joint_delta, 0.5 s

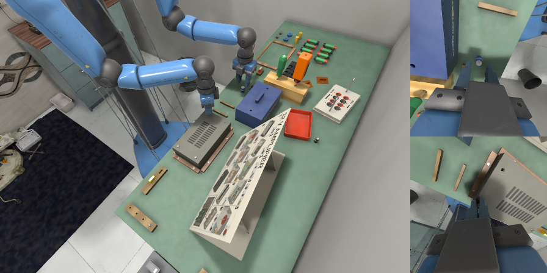R joints -39 8 86 0 -94 -1, 397 41 88, -1 0 -100, 65 -76 -1, 8. L joints 11 -1 93 0 -91 -101, 421 283 65, 0 0 -100, -100 -1 0, 34. Torso joints 816. Base. Camera 782 -399 780, -39 39 -83, 80 59 -9

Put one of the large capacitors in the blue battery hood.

R501499523500477499492 L502501479500520498500 B500500500
